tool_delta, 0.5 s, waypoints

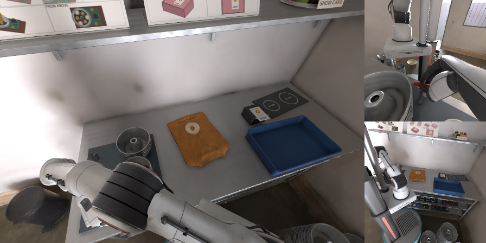R -223 701 126, 51 85 13, 45 -14 -88, 7, tips 22 53 175, 33 82 177, 9 80 179, -14 58 84, -30 58 76. Base. Head 26 50. Camera 1645, 0 77 64, 100 0 0

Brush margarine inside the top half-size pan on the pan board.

R453459380517440514493t502522491i498490496m499485492r499503496l500501497 B500500500
